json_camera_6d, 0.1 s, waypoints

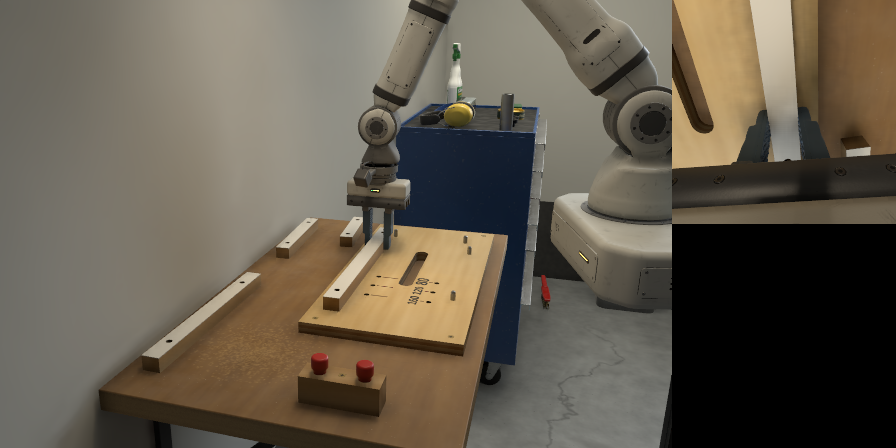R 80 34 1245, 0 95 30, -95 -9 30, 25. Base. Camera 439, 0 -95 -30
{"arm": {"position": [0.080, 0.034, 1.245], "rotation": [-0.308, 0.283, -0.908, -0.951, -0.090, 0.295], "gripper": 0.025}, "base": [0.000, 0.000, 0.000]}

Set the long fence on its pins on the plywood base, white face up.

{"arm": {"position": [0.080, 0.035, 1.246], "rotation": [-0.302, 0.284, -0.910, -0.953, -0.087, 0.289], "gripper": 0.046}, "base": [-0.001, 0.000, 0.000]}
